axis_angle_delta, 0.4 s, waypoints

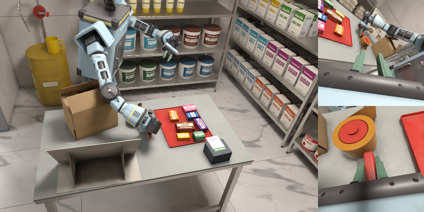R 354 -426 33, -39 65 -65, 85 52 1, 22. L 406 53 274, -15 -96 -25, -82 -2 57, 30. Base. Camera 573 -1593 1124, -9 78 -61, 98 16 6

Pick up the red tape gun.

right position: 0.1 0.0 11.1; rotation: 0.29 -0.74 0.61 0.9; gripper: 0.0
left position: 5.6 -10.3 1.3; rotation: 0.63 -0.77 0.04 27.6; gripper: 9.9
base: 0.0 0.0 0.0
